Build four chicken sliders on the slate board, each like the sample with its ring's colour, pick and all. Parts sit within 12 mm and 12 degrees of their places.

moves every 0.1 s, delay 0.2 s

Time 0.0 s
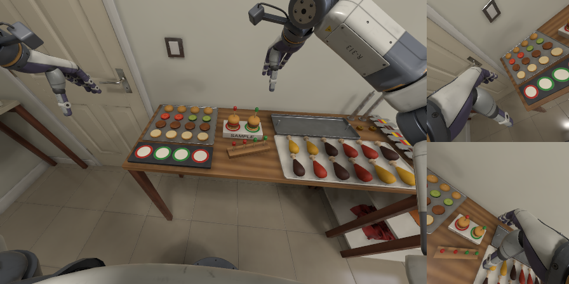C547 R546551371500600500509500600096t515488623i521606624m504606625r487607622l472604602e604540302 L407555345500600500491500400096t515512623i521394624m504394625r487393622l472396602e368563274 E505547

hold
B500502497
B500506488
B500512475
B500519463
B499525453
B498530444
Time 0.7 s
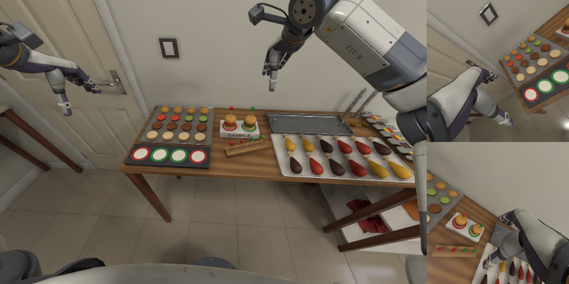C547 R546551371500600500509500600096t515488623i521606624m504606625r487607622l472604602e604540302 L407555345500600500491500400096t515512623i521394624m504394625r487393622l472396602e367563274 E505547

B496535435
B494538428
B492540425
B490541422
B487540423
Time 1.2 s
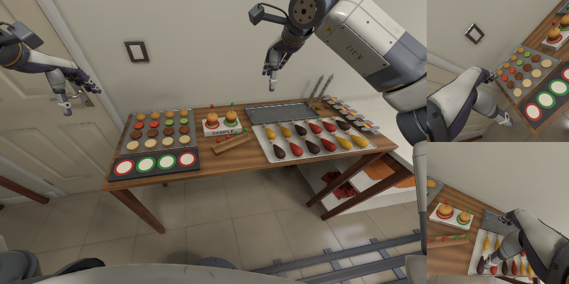C547 R546551371500600500509500600096t515488623i521606624m504606625r487607622l472604602e604540305 L407555345500600500491500400096t515512623i521394624m504394625r487393622l472396602e368563270 E505547

B485538424
B484535428
B483531435
B484527442
B486521451
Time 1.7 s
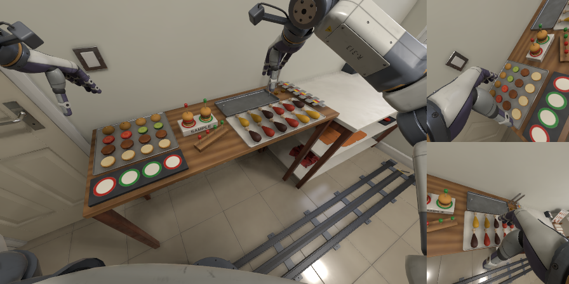C547 R546551371500600500509500600096t515488623i521606624m504606625r487607622l472604602e604540306 L407555345500600500491500400096t515512623i521394624m504394625r487393622l472396602e368563272 E505547

B488516461
B491511473
B495506486
hold
hold
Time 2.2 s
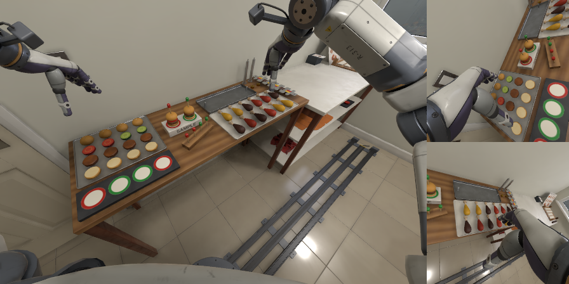C547 R546551371500600500509500600096t515488623i521606624m504606625r487607622l472604602e604540303 L407555345500600500491500400096t515512623i521394624m504394625r487393622l472396602e368563274 E505547

hold
hold
hold
hold
hold
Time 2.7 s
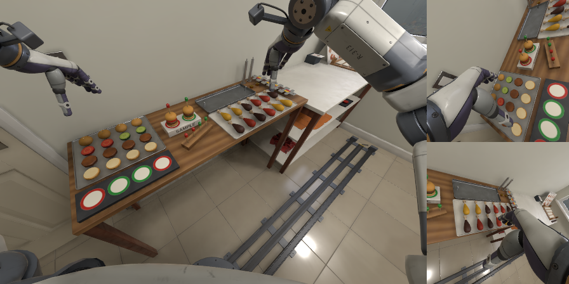C547 R546551371500600500509500600096t515488623i521606624m504606625r487607622l472604602e604540302 L407555345500600500491500400096t515512623i521394624m504394625r487393622l472396602e368563274 E505547

hold
hold
hold
R500504500e500504500 L500504500e500504500
R500512500e500512500 L500512500e500512500
R500521500e500520500 L500521500e500520499
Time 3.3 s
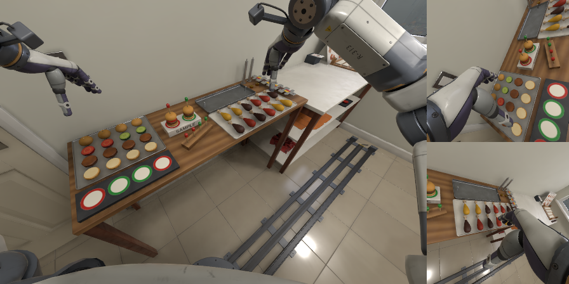C547 R546551371500600500509500600096t515488623i521606624m504606625r487607622l472604602e604540302 L407555345500600500491500400096t515512623i521394624m504394625r487393622l472396602e368563274 E505547

R500527501e501524500 L500526500e498523496
R500527500e501525500 L500527500e498523496
R500526500e501525500 L500526500e499523498
R500522499e500523500 L500522500e500522500
R500518500e499520500 L500518500e501522503
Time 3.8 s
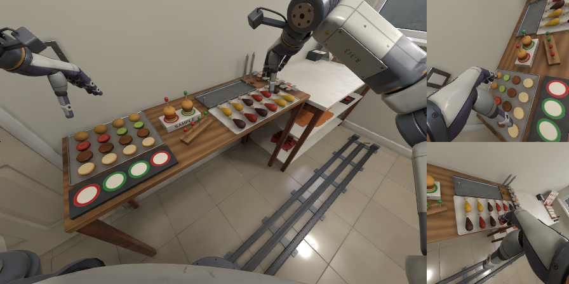C547 R546553371500600500509500600096t515488623i521606624m504606625r487607622l472604602e604539302 L407556345500600500491500400096t515512623i521394624m504394625r487393622l472396602e367562272 E505547

R500511500e498514500 L500511500e502518506
hold
R500500500 L500500500
hold
hold
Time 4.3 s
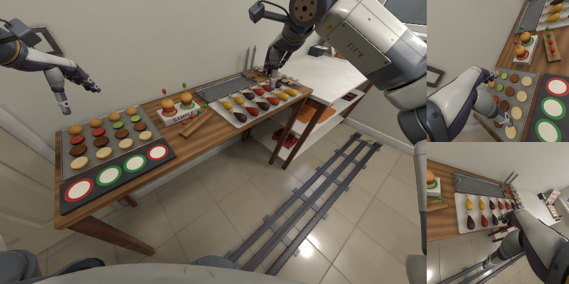C547 R546550371500600500509500600096t515488623i521606624m504606625r487607622l472604602e604539302 L407554345500600500491500400096t515512623i521394624m504394625r487393622l472396602e368563274 E505547

hold
E503500
E521500
E551500
E582500
E601500
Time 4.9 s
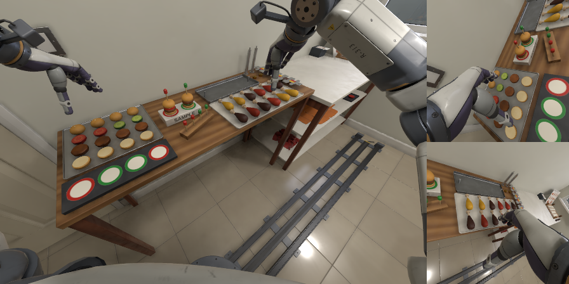C547 R547551371500600500510500600096t515488623i521606624m504606625r487607622l472604602e604539301 L408554345500600500490500400096t515512623i521394624m504394625r487393622l472396602e368563275 E506547

E601500
E580500
hold
hold
hold
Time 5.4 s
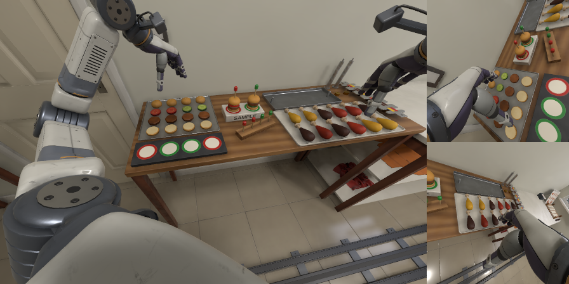C547 R602551338500600500551500586096t515488623i521606624m504606625r487607622l472604602e624539250 L466554374500600500449500414096t515512623i521394624m504394625r487393622l472396602e399563328 E531547

hold
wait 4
Li501500500r500505501
Lm501500500r500528499l501515506
Li502500500m502500500r501560478l505546502
Lr502560452l507564478
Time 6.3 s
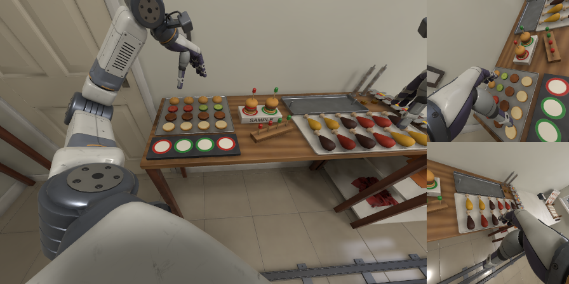C547 R614551326500600500561500579096t515488623i521606624m504606625r487607622l472604602e626539236 L482554377500600500439500421096t515512623i521394624m504394625r487394622l472396602e411563339 E538547

Lr504536447l506549454
Ll503521458
Ll500500478
Ll500498493
Lr500500499
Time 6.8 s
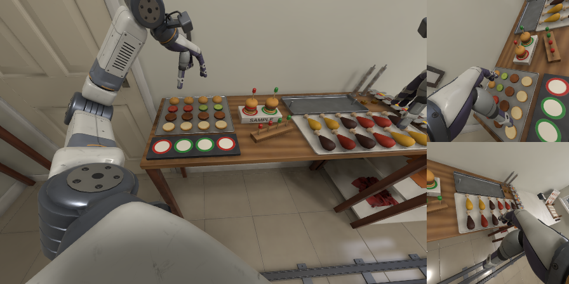C547 R614551326500600500561500579096t515488623i521606624m504606625r487607622l472604602e626539236 L482554377500600500439500421096t515512623i523394624m506394625r490460570l478463568e411563339 E538547

L502501501l501500497
L505503502e500499500
L509506503500501500500e502497501
L513508504e501496501
L517511505500501500500e502496502
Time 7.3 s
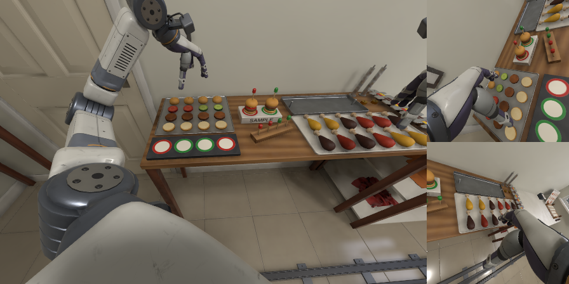C547 R614551326500600500561500579096t515488623i521606624m504606625r487607622l472604602e626539236 L484555378500600500439500421096t515512623i523394624m506394625r490460566l479461560e411563339 E538547

L520513506500501499500e501495502
L522517507501502499500e502495502
L523519507e504494503
L524521507e503492503
L524524507500501500500e503491503
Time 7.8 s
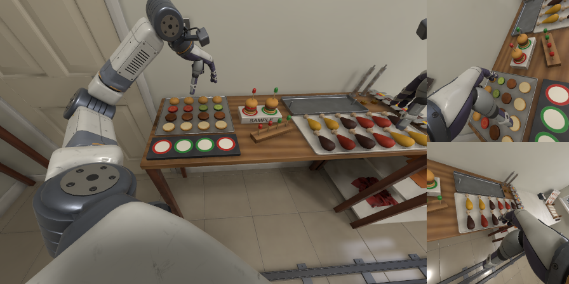C547 R614551326500600500561500579096t515488623i521606624m504606625r487607622l472604602e626539236 L492561380500600500438500422096t515512623i523394624m506394625r490460566l479461559e412561340 E538547

L523527507500502500500e501492502
L521528506e502492502
L517529505e500491501
L515529505500501500500e500492501
L512529505e500492501
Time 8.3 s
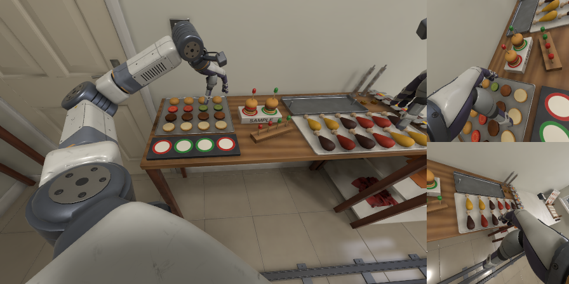C547 R614551326500600500561500579096t515488623i521606624m504606625r487607622l472604602e626539236 L504575384500600500436500424096t515512623i523394624m506394625r490460566l479461559e414557342 E538547

L510528505e500493501
L507526504e500493501
L505523503500501499500e499495500
L503520502e498496500
L501517502e499497501
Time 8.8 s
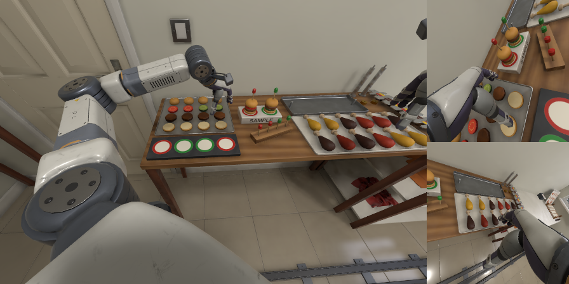C547 R614551326500600500561500579096t515488623i521606624m504606625r487607622l472604602e626539236 L509587386500600500435500424096t515512623i523394624m506394625r490460566l479461559e415553342 E538547

L500513501e500497501
L500508501e500498501
L500504500e500498501
hold
hold
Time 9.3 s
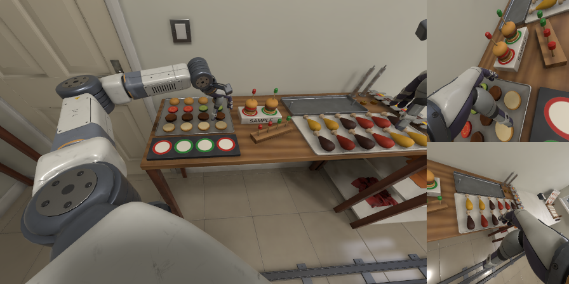C547 R614552326500600500561500579096t515488623i521606624m504606625r487607622l472604602e626539236 L510596387500600500434500425096t515512623i523394624m506394625r490460566l479461559e415552342 E538547

hold
R500500499 L500502500500500501500t500490501i501514501m500511500
R501500498 L500504500t500488501i501515501m500512500
R502500496 L500508500t500487501m500512500
R502500495 L500512500t500495500m500505500
R502500493 L500516500m500501500
R503500493 L500516500t500494500i499503500m500503500r500500499
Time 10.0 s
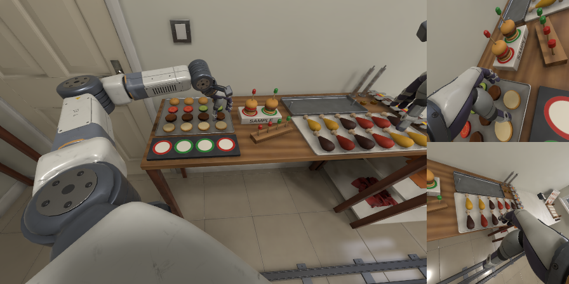C547 R614552325500600500561500579096t515488623i521606624m504606625r487607622l472604602e626540235 L510597387500600500434500425081t515502624i524408625m506404625r490460566l479461559e415552342 E538547

R503500493 L499515500t500498500i499500500r500500499
R503500494 L500512500t500495500i500502500
R502500496 L500508500t500501500i500499500r500500501
R501500498 L500505500
L500503500
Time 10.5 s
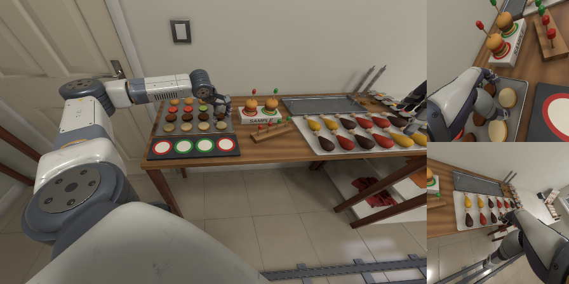C547 R616552322500600500561500579096t515488623i521606624m504606625r487607622l472604602e627540232 L510605387500600500434500425071t515496624i523411625m506409625r490460566l479461559e415554342 E538547

hold
hold
hold
L500509500
L500517499
L500519499
